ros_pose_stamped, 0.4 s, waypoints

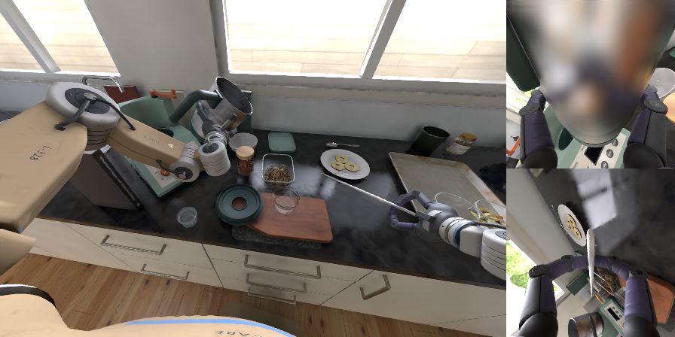R 489 -318 130, 79 22 -58, -62 32 -72, 2, tips 0 -9 127, 0 10 132. L 605 280 284, 93 38 -2, 25 -67 -69, 126, tips 0 79 143, 0 -72 147. Base. Head 14 43. Camera 99 20 559, 70 18 -69, 25 -97 0
right_pose: {position: {x: 0.4888, y: -0.3178, z: 0.1299}, orientation: {x: -0.554, y: 0.694, z: -0.180, w: 0.424}}
right_gripper: {position: 0.0022}
right_thumb: {thumb_x: 0.0000, thumb_y: -0.0089, thumb_z: 0.1270}
right_index: {index_x: 0.0000, index_y: 0.0099, index_z: 0.1318}
left_pose: {position: {x: 0.6052, y: 0.2801, z: 0.2837}, orientation: {x: -0.703, y: 0.136, z: -0.586, w: 0.380}}
left_gripper: {position: 0.1261}
left_thumb: {thumb_x: 0.0000, thumb_y: 0.0793, thumb_z: 0.1433}
left_index: {index_x: 0.0000, index_y: -0.0716, index_z: 0.1466}
base: {forward: 0.0000, left: 0.0000, turn_left: 0.000}
head: {pan: 0.250, tilt: 0.752}

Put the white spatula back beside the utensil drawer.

right_pose: {position: {x: 0.4779, y: -0.3339, z: 0.1091}, orientation: {x: -0.427, y: 0.815, z: -0.054, w: 0.389}}
right_gripper: {position: 0.0000}
right_thumb: {thumb_x: 0.0000, thumb_y: 0.0033, thumb_z: 0.1187}
right_index: {index_x: 0.0000, index_y: -0.0129, index_z: 0.1150}
left_pose: {position: {x: 0.6048, y: 0.3651, z: 0.3040}, orientation: {x: -0.709, y: -0.019, z: -0.588, w: 0.388}}
left_gripper: {position: 0.1196}
left_thumb: {thumb_x: 0.0000, thumb_y: 0.0402, thumb_z: 0.1514}
left_index: {index_x: 0.0000, index_y: -0.0206, index_z: 0.1496}
base: {forward: 0.0000, left: -0.0002, turn_left: 0.000}
head: {pan: 0.247, tilt: 0.751}
